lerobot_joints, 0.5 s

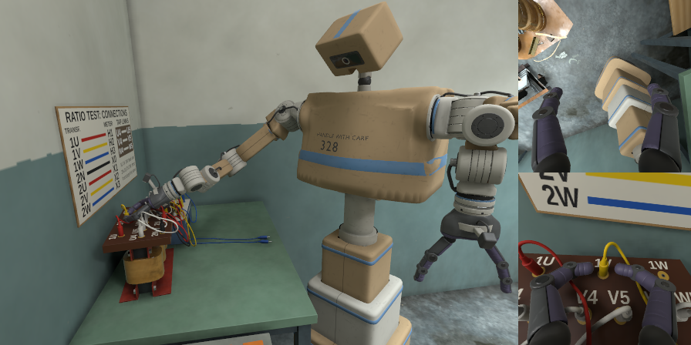R joints 32 44 -42 90 18 -63 145, 589 -483 202, 76 -48 -44, -52 -85 2, 28, tips 0 -23 130, 0 22 131. L joints 102 61 -104 142 -83 1 -71, 251 331 182, 0 0 -100, 47 -88 0, 126, tips 0 75 146, 0 -74 147. Torso joints 532. Base. Camera 880 400 531, -69 -69 -23, -70 71 -3
{"right_j1.pos": 32.3, "right_j2.pos": 43.7, "right_j3.pos": -41.6, "right_j4.pos": 90.3, "right_j5.pos": 18.0, "right_j6.pos": -63.0, "right_j7.pos": 144.8, "right_grip.pos": 22, "right_thumb_x.pos": 0.0, "right_thumb_y.pos": -23.2, "right_thumb_z.pos": 129.7, "right_index_x.pos": 0.0, "right_index_y.pos": 21.6, "right_index_z.pos": 130.8, "left_j1.pos": 102.3, "left_j2.pos": 60.5, "left_j3.pos": -103.9, "left_j4.pos": 141.8, "left_j5.pos": -83.2, "left_j6.pos": 0.5, "left_j7.pos": -71.1, "left_grip.pos": 100, "left_thumb_x.pos": 0.0, "left_thumb_y.pos": 74.6, "left_thumb_z.pos": 146.0, "left_index_x.pos": 0.0, "left_index_y.pos": -74.1, "left_index_z.pos": 146.5, "t1.pos": 532.3, "forward.pos": 0.0, "left.pos": 0.0, "turn_left.pos": 0.0}

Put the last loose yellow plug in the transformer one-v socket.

{"right_j1.pos": 31.5, "right_j2.pos": 46.2, "right_j3.pos": -35.6, "right_j4.pos": 102.7, "right_j5.pos": 15.7, "right_j6.pos": -72.9, "right_j7.pos": 141.3, "right_grip.pos": 21, "right_thumb_x.pos": 0.0, "right_thumb_y.pos": -22.0, "right_thumb_z.pos": 129.6, "right_index_x.pos": 0.0, "right_index_y.pos": 21.3, "right_index_z.pos": 130.1, "left_j1.pos": 102.3, "left_j2.pos": 60.5, "left_j3.pos": -103.9, "left_j4.pos": 141.9, "left_j5.pos": -83.2, "left_j6.pos": 0.5, "left_j7.pos": -71.1, "left_grip.pos": 100, "left_thumb_x.pos": 0.0, "left_thumb_y.pos": 74.6, "left_thumb_z.pos": 146.0, "left_index_x.pos": 0.0, "left_index_y.pos": -74.1, "left_index_z.pos": 146.5, "t1.pos": 532.3, "forward.pos": 0.1, "left.pos": -0.1, "turn_left.pos": 0.0}
